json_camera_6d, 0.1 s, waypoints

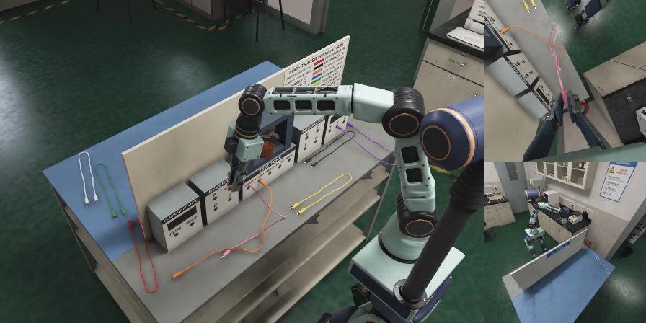R -23 62 1198, -18 76 62, 48 62 -62, 11. Base. Camera 2096, 0 -71 -70
{"arm": {"position": [-0.023, 0.062, 1.198], "rotation": [0.860, -0.179, 0.477, 0.476, 0.620, -0.624], "gripper": 0.011}, "base": [0.000, 0.000, 0.000]}

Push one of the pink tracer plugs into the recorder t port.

{"arm": {"position": [-0.025, -0.029, 1.124], "rotation": [0.887, 0.062, 0.458, 0.302, 0.672, -0.676], "gripper": 0.000}, "base": [0.000, 0.001, 0.000]}
